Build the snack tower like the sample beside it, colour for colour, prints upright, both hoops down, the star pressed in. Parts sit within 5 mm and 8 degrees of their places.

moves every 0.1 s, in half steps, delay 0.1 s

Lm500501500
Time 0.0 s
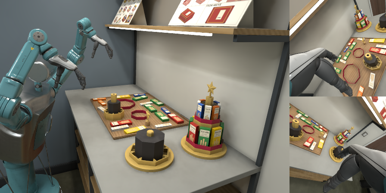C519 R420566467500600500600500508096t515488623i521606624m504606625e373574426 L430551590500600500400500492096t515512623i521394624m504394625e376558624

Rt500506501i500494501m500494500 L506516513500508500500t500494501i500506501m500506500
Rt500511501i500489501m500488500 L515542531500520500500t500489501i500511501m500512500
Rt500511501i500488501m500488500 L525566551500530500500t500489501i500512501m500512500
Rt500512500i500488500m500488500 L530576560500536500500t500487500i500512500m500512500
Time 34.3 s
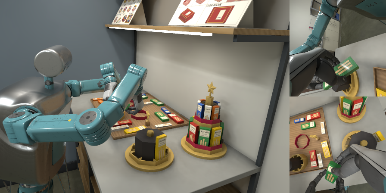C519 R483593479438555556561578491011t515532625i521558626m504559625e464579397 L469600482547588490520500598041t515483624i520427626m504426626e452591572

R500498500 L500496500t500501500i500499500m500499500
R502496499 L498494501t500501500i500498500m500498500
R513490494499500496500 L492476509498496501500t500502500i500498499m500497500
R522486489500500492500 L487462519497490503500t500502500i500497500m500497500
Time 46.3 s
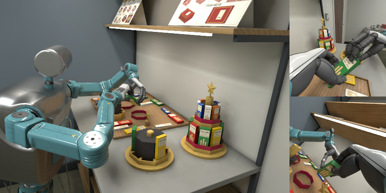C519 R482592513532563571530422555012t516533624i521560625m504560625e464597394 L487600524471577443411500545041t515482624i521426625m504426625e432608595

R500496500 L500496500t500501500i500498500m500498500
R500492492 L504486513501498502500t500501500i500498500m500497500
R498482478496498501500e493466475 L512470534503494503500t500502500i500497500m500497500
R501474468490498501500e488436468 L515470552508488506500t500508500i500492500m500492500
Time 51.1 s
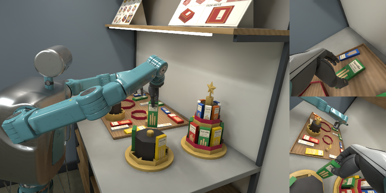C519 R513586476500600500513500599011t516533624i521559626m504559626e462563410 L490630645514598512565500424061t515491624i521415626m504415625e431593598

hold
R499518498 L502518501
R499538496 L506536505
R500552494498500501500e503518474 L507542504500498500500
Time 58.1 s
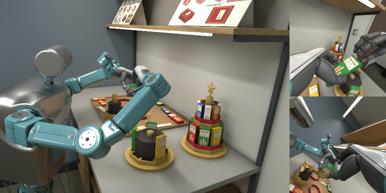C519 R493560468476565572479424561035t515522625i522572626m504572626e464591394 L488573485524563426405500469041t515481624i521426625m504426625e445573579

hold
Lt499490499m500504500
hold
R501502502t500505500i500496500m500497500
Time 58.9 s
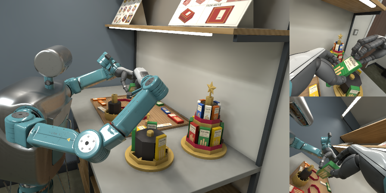C519 R493563471477563574482423561023t515528625i522566626m504567626e464594393 L488573485524563426405500469041t514482624i521426625m504425626e445573579

R498508507t500506500i500494500m500494500
Rt500506500i500494500m500494500 Lt501492499i500505500
Ri500493500m500494500 Lt501490498i500506499
Rt500505498i499497499m500499499 Lt501489498m500504499
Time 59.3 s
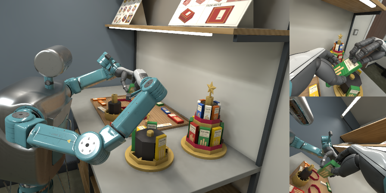C519 R492564472477563574482423561013t515533625i522561626m504561626e464596393 L488573485524563426405500469041t514482624i521426625m504425625e445573579

Rt501509496i499496497m500499498 Lt501491498i500505499
Rt501514495i499494497m500498498 Lt501490498i500506499
Rt501512496
hold
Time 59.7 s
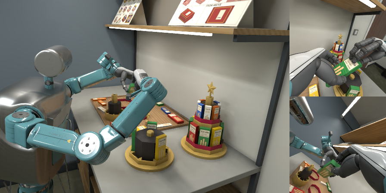C519 R492565472477563574482423561011t515534624i521560626m504561625e464596393 L488573485524563426405500469041t514482624i521426625m504425625e445573579

Rm500496498
R500498500 Lt500495500i500503500m500502500
L500498500t500499500i499500500m500501500
R500496500 L500496500t500501500i500499500m500499500
Lt500501500i500498500m500498500
R504494493499502502500 L496492514501500502500t500502500i500498500m500497500
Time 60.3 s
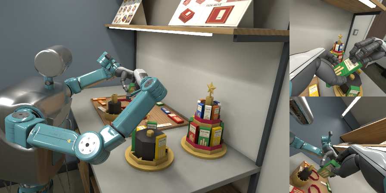C519 R492564472477563574482423561011t515534624i521560626m504561625e464595393 L489572485524563426405500469044t514483624i521425625m504425626e445573578

R514486477493506506500 L490482536501498504500t500503500i500497500m500497500
R523486470488512510500 L488484550503492512500t500508500i500492500m500492500
R526496476482518516500 L489500547506486521500t501507500
R528506481478524519500 L493518540506482527500t501505500i500494500
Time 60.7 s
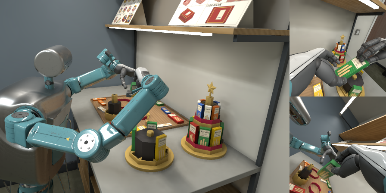C519 R495562468478566572488425565011t515534624i521560626m504561625e463592391 L487570491524564427406496466051t514487624i521421626m504420626e443572582

R529508485478526519500 L498528534507480529500
R528510490478526519500 L498532530508480529500
R527510492478526517500 L498534528508478529500
R526512490478528517500 L497536526510478528500
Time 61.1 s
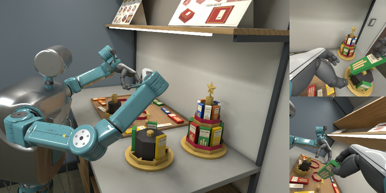C519 R501564465480573565510436576011t515534624i521560626m504561625e462588388 L486575499519572434414480453061t515491624i521415626m504415626e442570582

R526512490478528517500 L499534525510478528500
R527512492477528515500e491468490 L499534525510478526500e500484492
R529512492479530514500e491466490 L499536525510476526500e494476495
R527512492479530513500 L500536527510476526500e492474494
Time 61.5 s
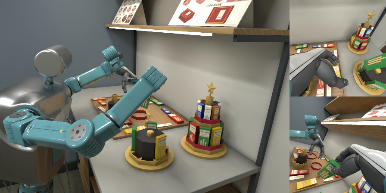C519 R507567463482581556533451581011t515534624i521560626m504561625e460582386 L485583505514580441428468439061t515491624i521415626m504415626e443568580

R526512490479530513500 L499536525511476524500e495476491
R529512492479532513500 L499536525511476524500e493474492
R527512492481532512500t500510497i500492497m500497499 L499534525511474524500e495474489
R527512492480532510500 L499534525513474523500e500480485
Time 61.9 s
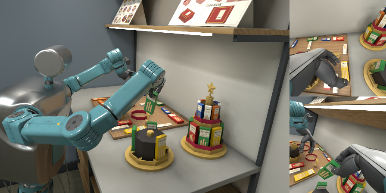C519 R513570460485587547555468577011t515534624i521560626m504561625e459576385 L485591510508586450447461425061t515491624i521415626m504415626e441563579

R527512492479532508500 L499536525513474521500e499478484
R527512492479532508500 L499536525513474521500e499476482
R525512493481534508500 L499534525514474521500e501480481
R527512492481534506500 L500536527514472519500e503486482
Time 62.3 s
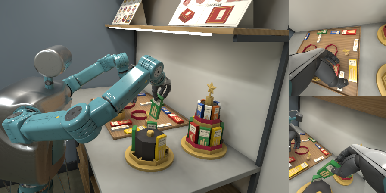C519 R518573458489592536574483565011t515534624i522560625m504561625e458570387 L484598516503591459469461413061t515491624i521415626m504415626e441558576

R527512492481534506500 L499536525514472519500e504486480
R527512492483534505500 L499536525514472519500e503482476
R527514492482534503500 L499536525516474518500e505486476
R529514492482534503500 L499536525515472516500e507486473
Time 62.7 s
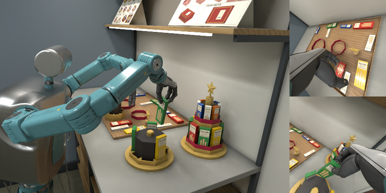C519 R524576456492596526588495546011t515534624i522560625m504561625e458565391 L484606522497595468493468406061t515491624i521415626m504415626e441555571

R527512492482534501500 L499536525517472516500e508488471
R525512493482536501500 L499536525517472516500e511492467
R527514492484536501500 L499536525517472514500e512496469
R527516492483536499500 L499536525517472514500e514502471
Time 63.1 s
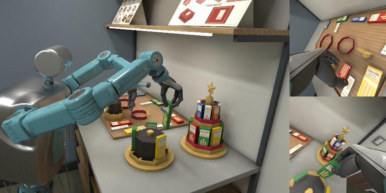C519 R530579454495599515597501523011t515534624i522560625m504561625e458561398 L483614528490597478516480403061t515491624i521415626m504415626e443553565

R523516493484534496500 L499538525518472511500e518512476
R517516495484532496500 L498540521515476510500
R511516495487528498500 L497540518513478509500
R498520499491522498500 L496540514511484507500
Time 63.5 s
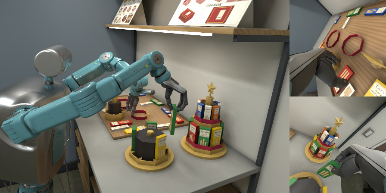C519 R535582452499600505600501498011t515534624i522560625m504561625e459558405 L483622533485598488536494407061t515491624i521415626m504415626e447555560

R479522500495512497500 L495540506507490504500
R475520501498504499500 L496532499
R485510500 L498516499
hold
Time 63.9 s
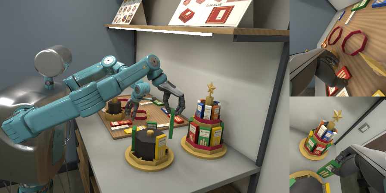C519 R532586452501600500599499487011t515534624i522560625m504561625e458558404 L482630535483598492544500410061t515491624i521415626m504415626e450560559

hold
hold
R498518501501502502500 L495518497
R496536501 L491536498
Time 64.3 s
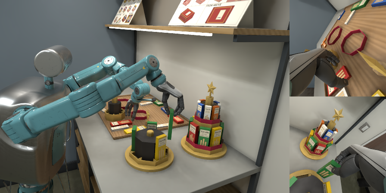C519 R532586452500600500599500487011t515534624i522560625m504561625e458558403 L482630535483598492544500410061t515491624i521415626m504415626e450560559

R496552499501504504500 L493540498
R496554499501504504500 L493530498
R496550499501504502500 L496518499
R496542499502504501500e500510487
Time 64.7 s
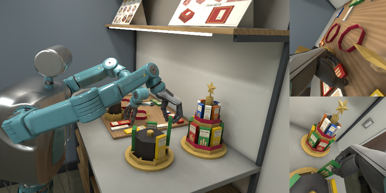C519 R531596452498600501599502485011t515534624i522560625m504561625e460562401 L480638534483598492544500410061t515491624i521415626m504415626e451563559

R494532500t502510497i499493498 L500502500
R494522502
hold
R500504500
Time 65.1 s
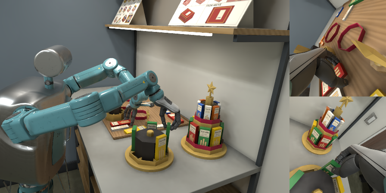C519 R530603452498600502599503483011t515534624i521560625m504561625e460564399 L480638534483598492544500410061t515491624i521416625m504415626e451563559

hold
hold
R498502499500498500500 Lt500493500i500505500m500505500
R496504499499496498500
R498512499499496498500 Lm500505500
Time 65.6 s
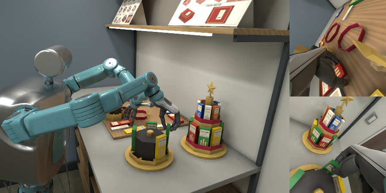C519 R529604452498600502599503484011t515534624i521560625m504561625e460565398 L480638535483598492544500410060t515490624i521416625m504416626e451563559

R498516501 Lt500496500i500505500m500505500
R500514500 Lt500496500i500505500m500506500
Lm500506500
Lt500496500i500505500m500506500
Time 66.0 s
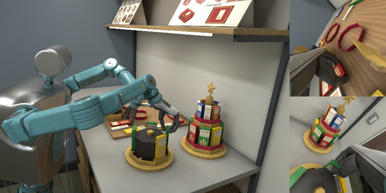C519 R529606452499600501599502485011t515534624i521560625m504561625e460566397 L480638535483598492544500410048t515484624i521419625m504423626e451563559

Lt500501500i501505500m500500499
Li501505500
R498504501 Li500505500
R498512501501498498500 Li500506500
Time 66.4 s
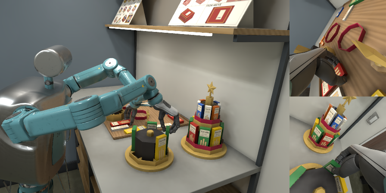C519 R529607452499600502599502485011t515534624i521560625m504561625e460566397 L480638535483598492544500410046t515484624i521422626m504424625e451563559

R496518501
R496518501501500496500 Li500506500
R497512503 Li500506499
R498506501 Li500507499
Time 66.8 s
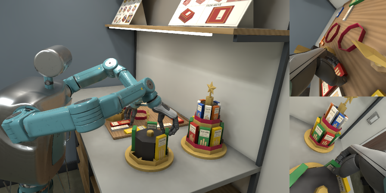C519 R528610452501600502599500486011t515534624i521560625m504561625e460567395 L480638535483598492544501410045t515484624i521424626m504424625e451563559

Lt500497500i500503499
Lt501492499i500504499m500501500
Lt501488499i500506499m500503500
Rt500507498i500494498m500497499 L502498499500502500500t501488498i500507499
Rt500502500i500498500m500499500 L504476501500504500500i500508499m500503500
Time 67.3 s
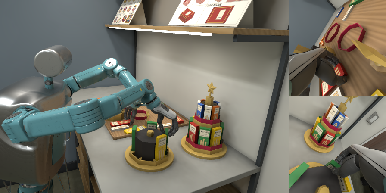C519 R528610452501600502599499486011t515534624i521560625m504561625e460568394 L480638535483598492544500410042t515483624i521426625m504425625e451563559

R502498499t500499500i500501500m500501500 L506452500498508499500i500509499e487472500
R500498500t500499500i500502500m500502500 L503446495494518495500m500503499e480460502
R500496500t500499500i500502500m500502500 L499454490493528492500e478464509
R500494500t500498500i500503500m500503500 L496464487493534490500
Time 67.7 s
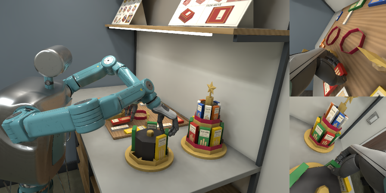C519 R528610452501600502599499486014t515532625i521561626m504562625e460568395 L481631534484598492537498407041t515482624i521427626m504426625e449558560

R500488500t500494500i500506500m500506500 L494470485493536490500
R500478500t500490500i500509500m500509500 L492474486493536492500
R500466500m500507500 L492474486495536491500
R499462502501500502500 L492476486495536489500
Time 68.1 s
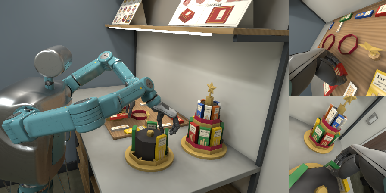C519 R528607452501600502599499486025t515527625i521567626m504568625e460567395 L480624531489599490512492401041t515482624i521427626m504426625e444553563

R495462504503502503500 L493478483495536489500
R494472502 L491478484495536489500
R496484501502502501500 L491478484495536489500
L492476486495536491500e476482518
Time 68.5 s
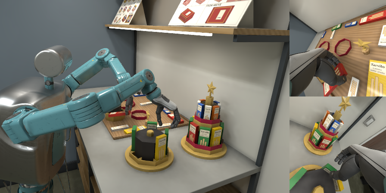C519 R527600452500600504599501485034t515522625i521571626m504572625e459564396 L479619528494599489485488402041t515482624i521427626m504426625e440549566

L494478485497536490500
L494476485497536488500
L491478484497538488500
L492478486499536488500
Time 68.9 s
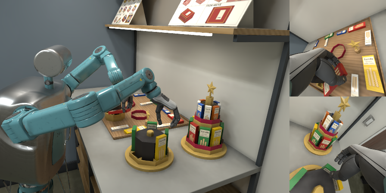C519 R527599452499600504599501484034t515522625i521572626m504572625e459564396 L477614525499599487458488410041t515482624i521427626m504426625e435546570

L492478486499536488500
L493476483499536490500
L491478484499536490500
L492478486500536487500e490516528
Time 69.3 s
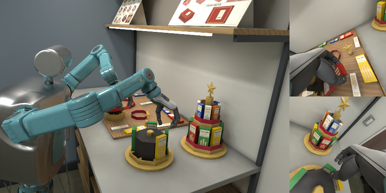C519 R527599452499600504599501484034t515522625i521572626m504572625e459564396 L476609521504599486435492424041t515482624i521427626m504426625e431545575

L494478485500536487500
L494480485500536487500
R500498500 L492480486501536489500
L492478486503536489500
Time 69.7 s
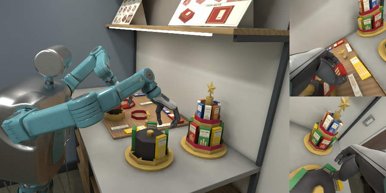C519 R527599452499600504599501484034t515522625i521572626m504572625e459564396 L474605518509598485417499444041t515482624i521427626m504426625e428548581

L493480483502538487500e489518526
L493480483502538487500e494528529
L492482486503536489500
L492480486502534487500
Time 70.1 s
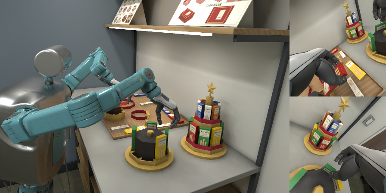C519 R527599452499600504599501484034t515522625i521572626m504572625e459564396 L473601515514598484405508469041t515482624i521427626m504426625e426551586

L491480484502536487500
R498496501502500501500 L492482486505536488500
R496492501503502503500 L494484485505536488500
R492482502508506506500e494486502 L494484485504536486500
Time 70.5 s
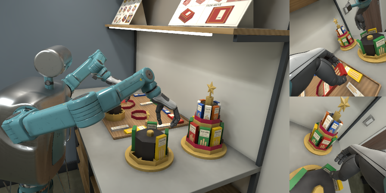C519 R527599453499600505599502484034t515522625i521572626m504572625e459564396 L471597512518597482402517495041t515482624i521427626m504426625e423555591

R486474508511508509500 L491482484506536486500
R482470509514508513500 L491482484506534486500
R480472510515510514500 L494486485507534488500
R481472508517512514500 L494486485507536488500
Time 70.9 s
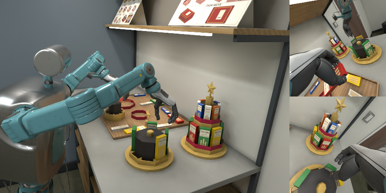C519 R524594454493599512598509480034t515522625i521572626m504572625e458561397 L469593508523595481406527521041t515482624i521427626m504426625e420558595

R480472510517510516500 L492484486506536486500
R479474508515510516500 L492484486508534485500
R478478511515510516500 L494486485508534485500
R480478510515510516500 L493488483509534487500e493506506
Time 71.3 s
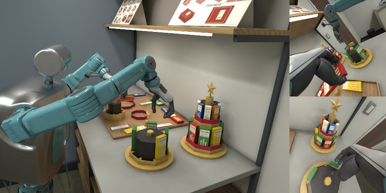C519 R520588456484596525594523474035t515522625i521572626m504572625e458560398 L468590505528594480418534545041t515482624i521427626m504426625e419561598

R480478510515510516500 L491488484509534487500e493504504
R479478508513510517500 L492486486510534485500
R478478509513510517500 L492486486510534485500
R478478511514510519500 L491488484511534486500
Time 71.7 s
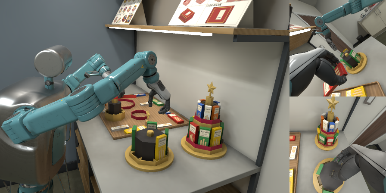C519 R515584459475590536588536471035t515522625i521572626m504572625e458559399 L467587502533592479435538566041t515482624i521427626m504426625e417562599

R480478510514510519500 L493490483511534486500
R480478510514508519500 L494492485512534484500
R480480510514508519500 L492490486512534484500
R478480509514508519500 L491490484512534484500
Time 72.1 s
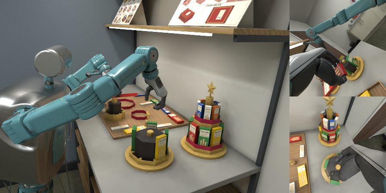C519 R510579462467581547580551469035t515522625i521572626m504572625e458558401 L465585498537590477458538582041t515482624i521427626m504426625e419564598

R479480508512508519500 L494492485514534485500
R480478510512508519500 L494492485514532485500e515494487
R479478513512508519500 L494490485514532483500
R478480511512508519500 L491490484514532483500
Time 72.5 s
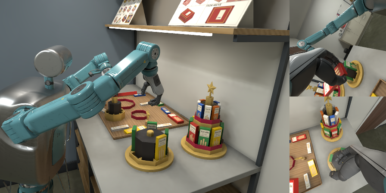C519 R506574464459571557571564470035t515522625i521572626m504572625e458558403 L464583495541588476484533593041t515482624i521427626m504426625e422564597

R478482509513506521500 L491492484514532485500
R480482510513506521500e499498504 L494490485514532485500
R478480511513506521500e496494501 L494490485516532483500
R476478511512506519500e498498499 L491492484516532483500
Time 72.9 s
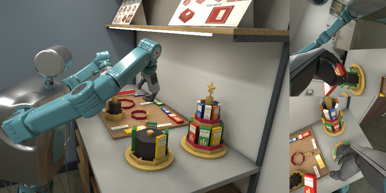C519 R501569467452559565559577473035t515522625i521572626m504572625e458558404 L462580492545586475509523597041t515482624i521427626m504426625e427564594

R476482511512506519500 L491492484516530483500
R476486511510504520500 L494492485514528485500
R474488512509504518500 L495492489515526487500
R471492515508504514500 L495492491513522488500
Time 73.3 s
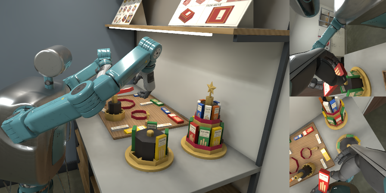C519 R496565469448546572546586478035t515522625i521572626m504572625e458558403 L461579489550583474533510594041t515482624i521427626m504426625e432563589

R469498515505502511500 L495494491512518490500
R471506515504500507500 L496498493507510494500
R475510514 L499500498
R485508506
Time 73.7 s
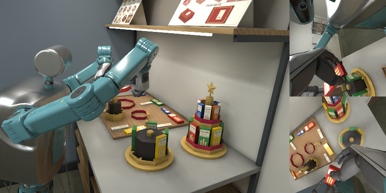C519 R489564473446539575538590481035t515522625i521572626m504572625e458560400 L460577487552581474545500589041t515482624i521427626m504426625e435561585

hold
Lt501490499m501503499
R500500500
hold
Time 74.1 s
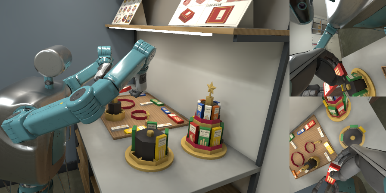C519 R487565473445538575538591482035t515522625i521572626m504572625e458561399 L460577487552581474545500589041t515482624i521427626m504426625e435561585

R501508498503500503500
R507520494507500510500 Lt501491499i499506499m500502499
R501526498510498512500 Lt501493499i499505499
R485520506
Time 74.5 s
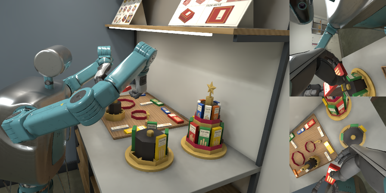C519 R488567473444534576535592484035t515522625i521572626m504572625e459563398 L460577487552581474545500589041t515482624i521427626m505426625e435561585

R474512512 Lt501491499i500506499
R478508511 Lt501490499i500507499
R487506506 Lt501489499
hold
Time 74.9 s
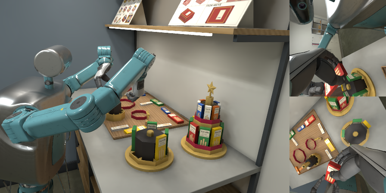C519 R484570475443531576533594486035t515522625i521572626m504572625e459566395 L460577487552581474545500589041t516482624i521427626m505426624e435561585

R498500501 Li499508499
Lt501491499i500507499
Lt501493499i500506499
Rt500505500i500496500m500497500
Rt500507500i500494500m500495500 Lt500493499
